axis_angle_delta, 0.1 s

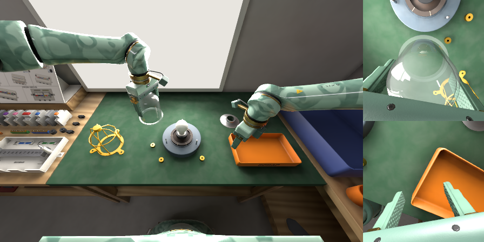R 429 -240 102, 1 -1 -100, 65 -76 2, 68. L 542 136 186, 0 0 -100, -87 50 0, 92. Base. Head 0 49. Camera 162 0 527, 66 0 -75, 0 -100 0

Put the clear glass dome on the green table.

right position: 0.0 0.0 0.0
left position: 1.3 3.9 -4.3; rotation: 0.66 -0.72 0.21 0.3; gripper: 8.6
base: 0.0 0.0 0.0
